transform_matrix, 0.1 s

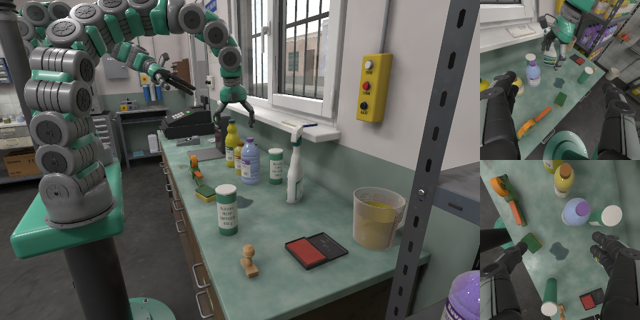R 574 -146 269, 13 21 -97, 94 -35 5, 99, tips 0 -60 146, 12 56 147, -12 56 147. L 416 8 397, 51 -71 -49, -75 -64 16, 126, tips 0 75 145, 12 -74 147, -12 -74 147. Camera 201 -1011 464, 38 86 -34, 91 -42 -4
right matrix: 0.330 0.935 0.127 0.574 0.913 -0.350 0.211 -0.146 0.242 0.046 -0.969 0.269; gripper: 0.099; thumb: 0.000 -0.060 0.146; index: 0.012 0.056 0.147; middle: -0.012 0.056 0.147
left matrix: 0.432 -0.747 0.506 0.416 -0.285 -0.645 -0.709 0.008 0.856 0.162 -0.491 0.397; gripper: 0.126; thumb: 0.000 0.075 0.145; index: 0.012 -0.074 0.147; middle: -0.012 -0.074 0.147

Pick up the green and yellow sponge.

right matrix: 0.173 0.983 0.061 0.541 0.953 -0.183 0.242 -0.143 0.249 0.016 -0.968 0.250; gripper: 0.092; thumb: 0.000 -0.058 0.146; index: 0.012 0.051 0.147; middle: -0.012 0.052 0.147
left matrix: 0.431 -0.746 0.507 0.416 -0.285 -0.646 -0.708 0.008 0.856 0.161 -0.491 0.397
